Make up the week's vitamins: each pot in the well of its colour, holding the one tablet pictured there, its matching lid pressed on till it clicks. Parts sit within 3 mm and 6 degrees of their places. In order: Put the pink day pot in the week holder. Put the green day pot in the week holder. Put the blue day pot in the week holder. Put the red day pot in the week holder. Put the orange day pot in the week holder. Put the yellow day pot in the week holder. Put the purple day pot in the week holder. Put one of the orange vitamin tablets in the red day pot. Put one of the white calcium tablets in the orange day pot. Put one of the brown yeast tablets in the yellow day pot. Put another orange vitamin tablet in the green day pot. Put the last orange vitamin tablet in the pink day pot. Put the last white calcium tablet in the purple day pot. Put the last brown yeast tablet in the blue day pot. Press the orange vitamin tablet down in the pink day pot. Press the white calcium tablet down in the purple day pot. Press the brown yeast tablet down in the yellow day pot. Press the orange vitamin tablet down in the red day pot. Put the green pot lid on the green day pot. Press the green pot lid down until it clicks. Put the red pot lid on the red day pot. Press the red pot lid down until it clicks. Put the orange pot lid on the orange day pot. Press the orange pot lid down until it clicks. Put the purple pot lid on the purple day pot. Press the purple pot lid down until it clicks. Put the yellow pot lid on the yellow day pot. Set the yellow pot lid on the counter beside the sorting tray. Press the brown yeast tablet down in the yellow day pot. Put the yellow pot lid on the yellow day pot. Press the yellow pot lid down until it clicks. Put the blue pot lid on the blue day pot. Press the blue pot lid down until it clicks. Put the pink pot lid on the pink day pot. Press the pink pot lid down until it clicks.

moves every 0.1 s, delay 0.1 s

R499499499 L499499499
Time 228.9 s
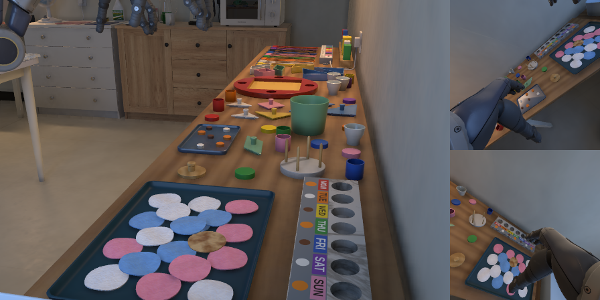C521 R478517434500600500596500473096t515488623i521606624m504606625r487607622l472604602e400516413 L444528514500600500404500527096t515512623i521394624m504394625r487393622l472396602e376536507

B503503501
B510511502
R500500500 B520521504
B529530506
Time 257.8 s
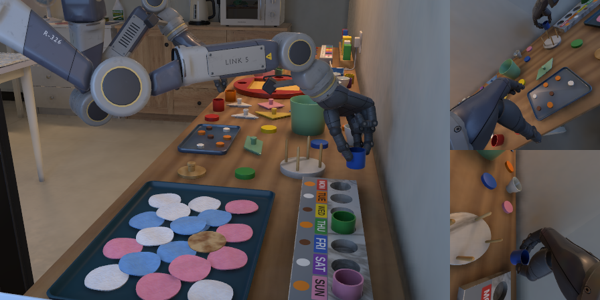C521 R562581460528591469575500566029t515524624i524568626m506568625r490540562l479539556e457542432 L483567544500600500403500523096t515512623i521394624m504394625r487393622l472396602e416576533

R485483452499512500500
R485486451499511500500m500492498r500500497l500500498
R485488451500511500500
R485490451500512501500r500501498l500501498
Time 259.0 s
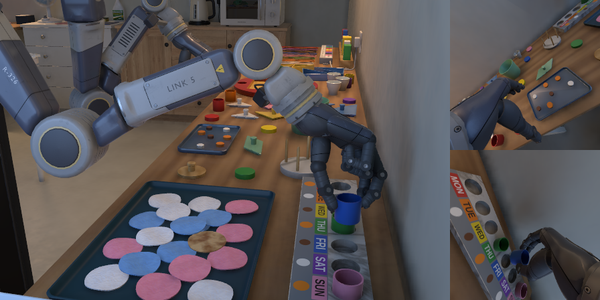C521 R542577396507591459599500516029t515524624i524568625m506568626r490542556l478542551e442558412 L483567544500600500403500523096t515512623i521394624m504394625r487393622l472396602e416576534

R498512496499503500500
hold
R499499501
hold
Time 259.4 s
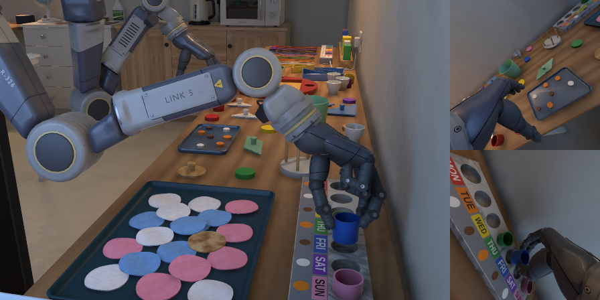C521 R541581394506590458599500512029t515524624i524568625m506568626r490542556l478542551e440560412 L483567544500600500403500523096t515512623i521394624m504394625r487393622l472396602e416576534

R499500500500500501500
R500503500501500507500
R501505501501500512500
R500506501501500508500
R500506500
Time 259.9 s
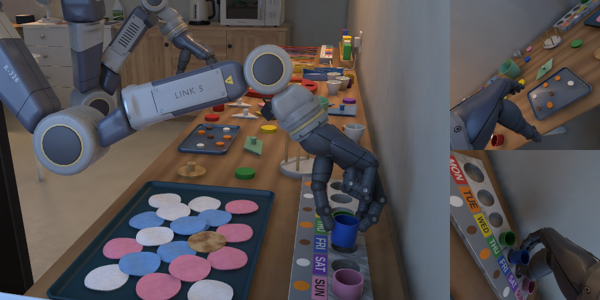C521 R541583394496591459599509512029t515524624i524568625m506568626r490542556l478542551e444556412 L483567544500600500403500523096t515512623i521394624m504394625r487393622l472396602e416576533

R501504500
R503500500500500497500
R500501500501500492500
R495504499501500489500t500514497r500501500
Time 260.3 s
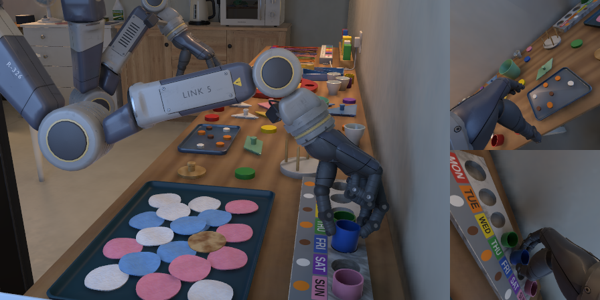C521 R542584394496591459599510512029t515524624i524567625m506568626r490542556l478542551e445556412 L483567544500600500403500523096t515512623i521394624m504394625r487393622l472396602e416576533

R494506499501500492500
R495507499501500496500
hold
hold
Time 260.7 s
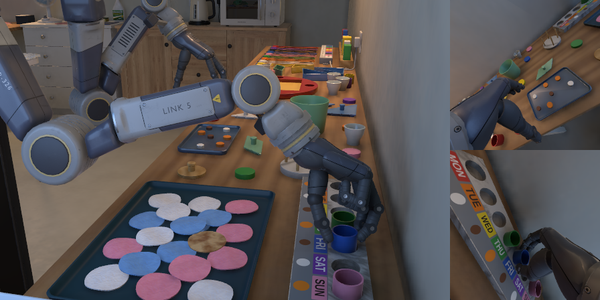C521 R541587394507592461599498512029t515524624i524567625m506568626r490543556l478542551e438561413 L483567544500600500403500523096t515512623i521394624m504394625r487393622l472396602e416576534

hold
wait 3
R499500499
hold
hold
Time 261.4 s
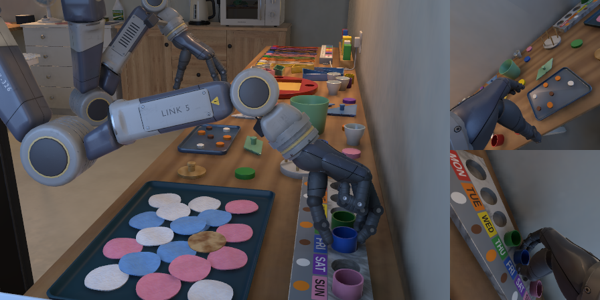C521 R541587394507592461599498513029t514524624i524567625m506568626r490543556l478542551e438561413 L483567544500600500403500523096t515512623i521394624m504394625r487393622l472396602e416576533

hold
hold
Li501500500r500508501l500501501
Li502500500m501500500r500538496l502520507
Lm502500500r502562471l505552498
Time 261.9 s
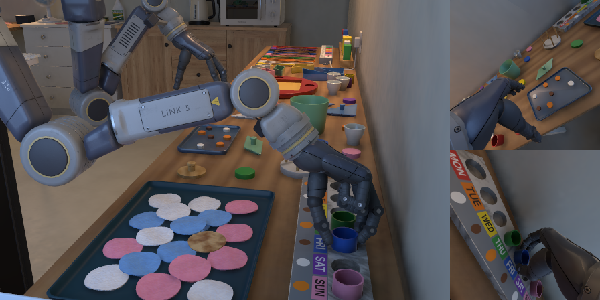C521 R541587394507592461599498512029t514524624i524567625m506568626r490543556l478542551e438561413 L483567544500600500403500523096t515512623i522395624m504394625r487400622l472397603e416576533

Li502500500r502552450l507561471
Lr503524452l505539452
Ll502512465
Ll500499484
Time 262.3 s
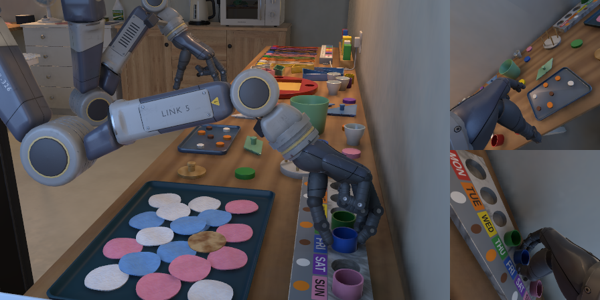C521 R541587394507592461599498512029t514524624i524567625m506568626r490543556l478542551e438561413 L483567544500600500403500523096t515512623i524395624m506394625r490460570l479462569e416576533

hold
Rt500507499i499497499m500496499 L500498505t500492501i500511501m500508500l500499497
R499498500t501500500i500499500m500499500 L502496514t500488501i500515501m500512500
R499497500t500499500i500501500m500501500 L504499526t500487501i500513500m500512500e507497521
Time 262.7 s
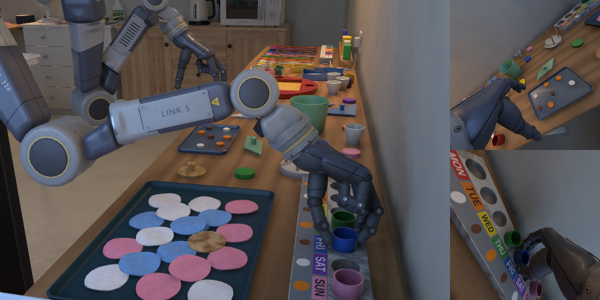C521 R541587394507592461599498512030t514523625i524568625m506568626r490543556l478542551e438561413 L483567546500600500403500523092t515507624i524402626m506399625r490460566l478461560e416575535

R499496500t500498500i500503500m500503500 L507503538t500488500i500511500m500512500
R499492500t500497500i500504500m500504500 L509507545t500487500i500512500m500512500
R499485500t500493500i500507500m500508500r500499502l500499501 L510509548t500488500i500512500m500512500e507494519
R498480498502500500500t500495500m500506499r500497503l501497503 L510511549t500490500i500505500m500511500e507494519
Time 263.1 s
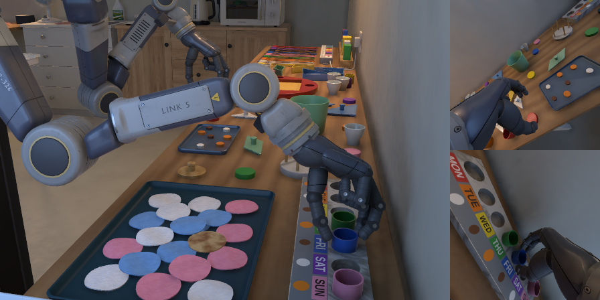C521 R541585394507592461599498512037t515520625i524572625m506572626r490543556l478542551e438561412 L487569563499600500403499523059t515491624i524419625m506415625r490460566l478461560e418574545

R498477494505500501500t500498500r500498506l500499504 L510513548t500497500i500503500m500505500
R497481488509500502500r500499504l500499503 L509513547t500497500m500503500
R496487481513500502500l501499505 L509513545501499499500t500498500i500503500m500502500
R495494476515500503500m501499500r500500502 L508513538t501486498i499508499m500508498r500499498l501500498
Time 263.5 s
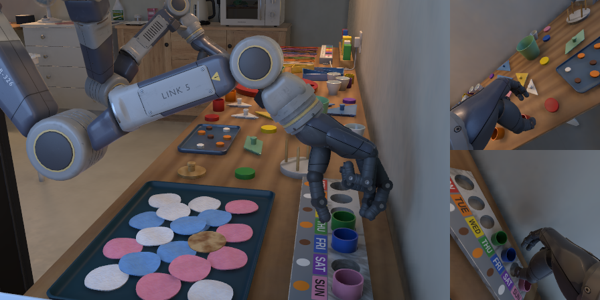C521 R541577392506594468599498512045t515517625i524576625m506577625r490540561l478540555e441558410 L491574582499600499403500523047t515485624i524423625m506422625r490460566l478461560e421570555

R495497474515500503500l501500504 L505512527t500496500i500502500m500502500r500500499l501500500
R495500476515499503500r500500502l500500502 L503508516t500502500i500497500m501498500
R495503480515500502500r500500502 Lr500500501
R496503486511500501500r500500502 L499500500m500498500
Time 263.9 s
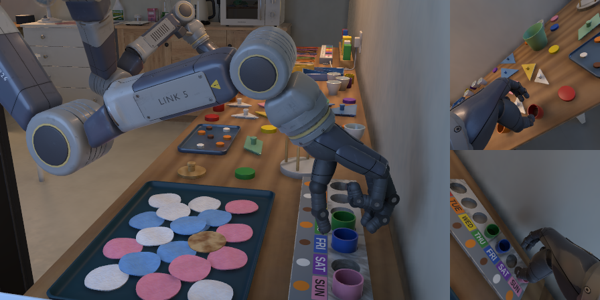C521 R538576381501600493599500513044t515517625i524576625m507576625r490540564l479539559e445553404 L495579596500600500402500522040t515480624i524425625m506425625r490460565l479461560e423568560

Rr500500502
hold
hold
hold
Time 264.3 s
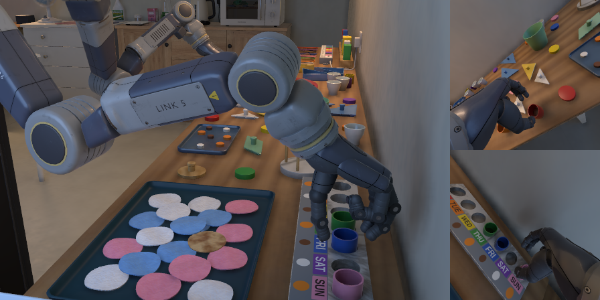C521 R538577379500600500599500513044t515517625i524576625m507576625r490540566l479539560e446552402 L495579595500600500402500522044t515482624i524423625m506424625r490460566l479461560e423568560

hold
hold
L498498499
hold
hold
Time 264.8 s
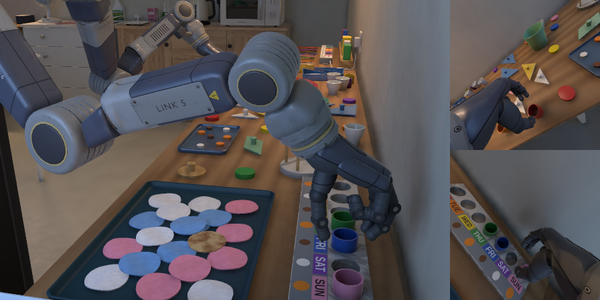C521 R538577379500600500599500513044t515517625i524576625m507576625r490540566l479539560e446552402 L494579595500600500402500522044t515482624i524423625m506424625r490460566l479461560e422568560

hold
L499513501
L499526502
L499524502
L499515501t500496500i500504500m500504500e503504491
